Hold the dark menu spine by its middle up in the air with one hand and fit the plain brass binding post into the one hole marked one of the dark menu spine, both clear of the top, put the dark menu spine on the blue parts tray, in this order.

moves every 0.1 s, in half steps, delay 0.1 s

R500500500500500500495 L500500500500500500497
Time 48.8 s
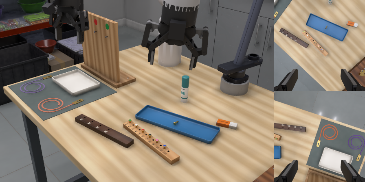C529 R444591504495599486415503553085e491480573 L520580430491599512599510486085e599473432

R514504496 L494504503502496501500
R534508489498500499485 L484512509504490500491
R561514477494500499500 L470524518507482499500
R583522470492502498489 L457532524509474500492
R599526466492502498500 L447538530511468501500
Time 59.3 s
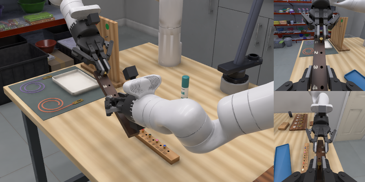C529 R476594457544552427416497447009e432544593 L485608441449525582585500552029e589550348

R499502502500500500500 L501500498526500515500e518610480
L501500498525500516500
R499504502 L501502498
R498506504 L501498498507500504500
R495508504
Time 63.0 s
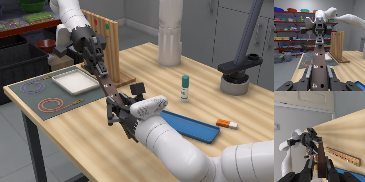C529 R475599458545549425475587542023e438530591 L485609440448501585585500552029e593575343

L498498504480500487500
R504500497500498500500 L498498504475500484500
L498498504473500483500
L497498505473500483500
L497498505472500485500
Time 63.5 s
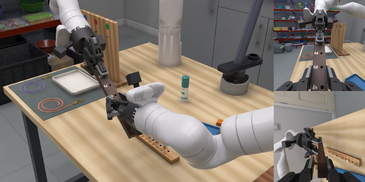C529 R475599458545548425475588541023e437532591 L485608441449521583585500552029e590554346

L497498505472500485500
L497500505473500483500
L497500505473500483500
L497498505474500485500
L498498504484500491500
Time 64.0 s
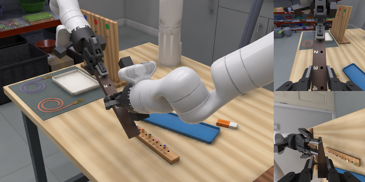C529 R475599458545548425475588541023e437531591 L485608441454547575585500553029e583526360

R505500498500498500534
hold
L498500504498500499500
hold
hold
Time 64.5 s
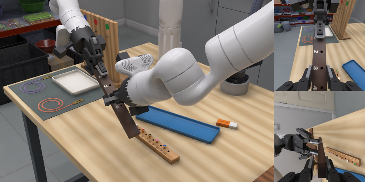C529 R475599458545548425475588541023e437531591 L485608441456554572585500553029e581519365

hold
hold
R497500501
R497500501498498504500
R497498501489488519500
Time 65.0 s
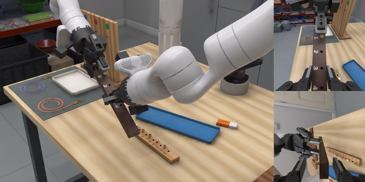C529 R476599458546548425475588541057e437531591 L485608442456555571585500553029e581518366

R497498501478476536500
R500496500468468549500
R500498500464464558500
R501496498464462560500
R501494498464462560500
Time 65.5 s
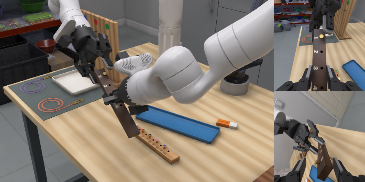C529 R475599458545548425433574507057e435537593 L485608442456554571585500553029e581518366

R501494498463460559500
R501492498464462558500
R502488496464462558500
R506488497466464554483e489534503
R504492497475474541500e492528502
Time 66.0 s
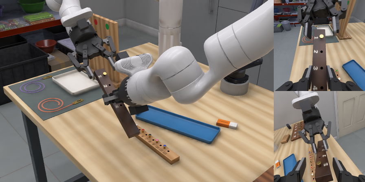C529 R476596457546548425411520458057e432545594 L485608442456554571585500553029e581518366

R504494500484484525460
R504496500493492512460
R502500501498498504469
hold
hold
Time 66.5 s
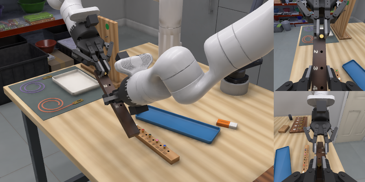C529 R477595457545548425415499448009e431549595 L485608442456554571585500553029e581518366

hold
hold
R501498498
R502494496
hold
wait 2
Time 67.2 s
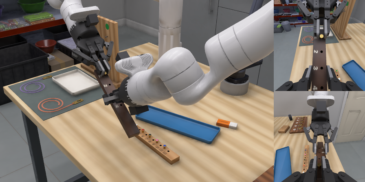C529 R477595457545548425415500448009e431549594 L485608441456554572585500553029e581519365

R501498498500500500527
hold
hold
hold
hold
hold
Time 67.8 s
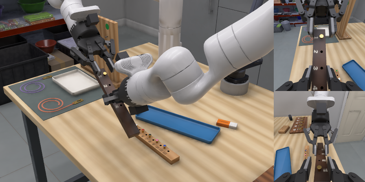C529 R477594456545548425415500448035e431548594 L485608442456554571585500552029e581518366

R498496504500500500503
R493482512
R484468525502502501508 L504502502498500499500
R473462540511506504500 L518508512494496494500
R467468551523512508505 L537516525490490490500e506452535
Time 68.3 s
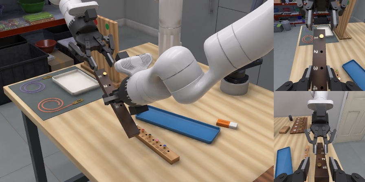C529 R475590459545549425414499449047e432546598 L485608442456555571585500553029e581518366

R467476551528516511500 L557526538484482484500e507428558
R470488550530518512505 L572534547478478478500
R468494549532520513500 L586538552475476475500
R469492547533520514506 L588540551475474475500
R470492545532518513500 L584538551477476476500
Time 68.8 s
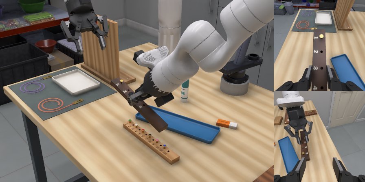C529 R467585472530568433408502461057e447517603 L499615451456570556577496564029e582500382

R472492542528516511500 L579534548477478476500
R475496537526514510500 L573540542481482480500
R483494527520512509500 L562548537486488488500
R488496518512508507500 L546548528492494493500
R495500509507502504503 L530540521
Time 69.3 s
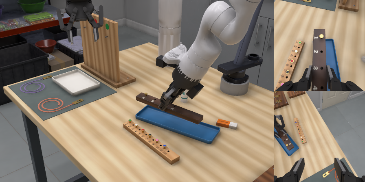C529 R460583484511587452402501478063e463498599 L522628464463587532560496580029e572491404

L517526514e462532486
Le485510498
L502502501
hold
hold
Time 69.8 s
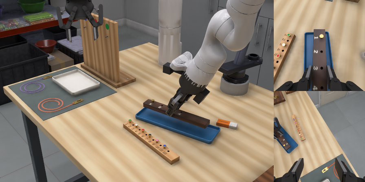C529 R459583485509588454402500479066e465496598 L527634467464588530559497580029e564497401

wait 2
L495510502497498501500
L491522504496496503500
L494526506
L498522504
L499520502498498499500
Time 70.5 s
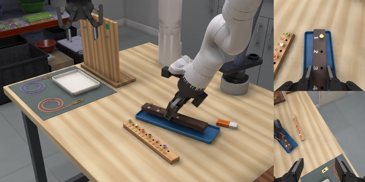C529 R459583485510588454402500479066e465496598 L525638468463588528558499581029e558503400

L500518500
L500512500e483522489
Le495514488
hold
hold
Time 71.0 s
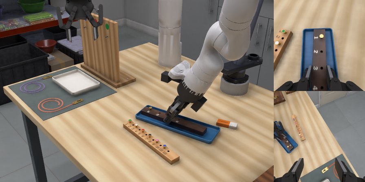C529 R459583485510588454402500479066e465496598 L525641468462588527557499582029e553509398

L501502498498500499519
hold
hold
hold
hold
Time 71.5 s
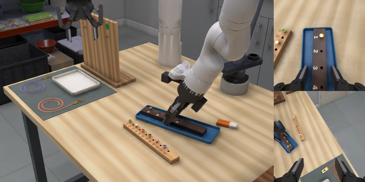C529 R459583485510588454402500479066e465496598 L525642468462589527557500582048e553509398

hold
L500490500
L502472501
L504450497500500500507
L508434493
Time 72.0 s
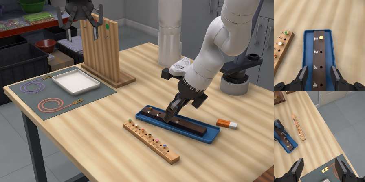C529 R459583485510588454402500479066e465496598 L525639468462589527557500582048e556504400

L513428489501500498520
L518434487
L519440486500500500509
L516452488
L512464491
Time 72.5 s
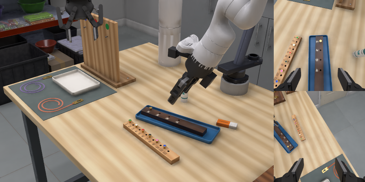C529 R459583485510588454402500479066e465496598 L530619465462589526557500582075e584481416

L506480494
hold
L500500500
hold
hold
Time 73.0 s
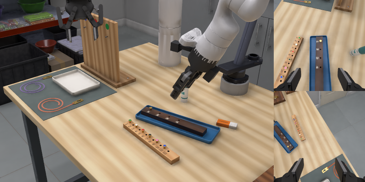C529 R459583485510588454402500479066e465496598 L531616464462589527557500582075e594476423

hold
hold
hold
hold
hold
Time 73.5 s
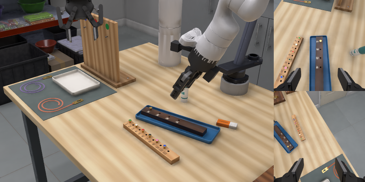C529 R459583485510588454402500479066e465496598 L531616464462589527557500582075e594476424

hold
hold
hold
hold
hold
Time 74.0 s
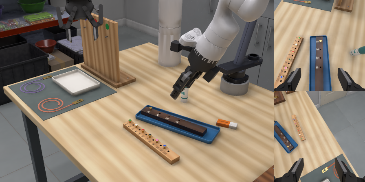C529 R459583485510588454402500479066e465496598 L531616464462589527557500582075e594476424

done
